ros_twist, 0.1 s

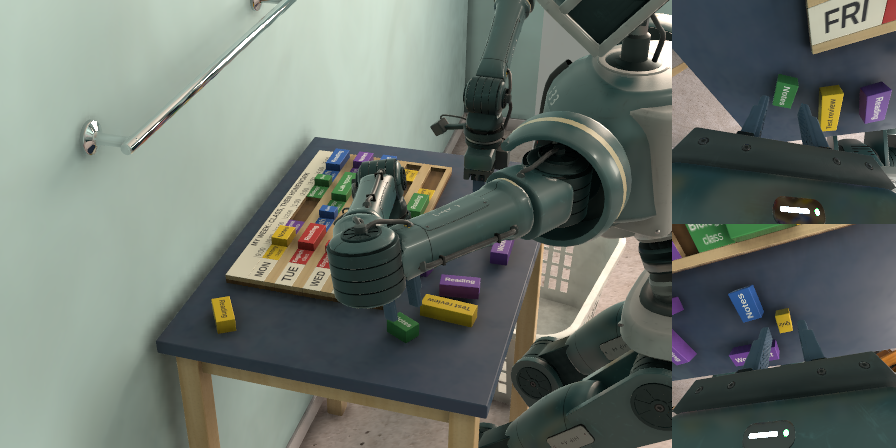R 292 -85 54, -1 0 -100, 25 -97 0, 37. L 263 259 54, -20 5 -98, -28 -96 1, 42. Base. Camera -343 1368 983, 47 -71 -52, -85 -53 -3

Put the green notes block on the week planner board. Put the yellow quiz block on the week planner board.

right_twist: {linear: {x: -0.001, y: 0.000, z: -0.059}, angular: {x: 0.00, y: 0.00, z: 0.00}}
right_gripper: {position: 0.037}
left_twist: {linear: {x: 0.000, y: 0.000, z: -0.059}, angular: {x: 0.00, y: 0.00, z: 0.00}}
left_gripper: {position: 0.042}
cmd_vel: {linear: {x: 0.000, y: 0.000}, angular: {z: 0.00}}
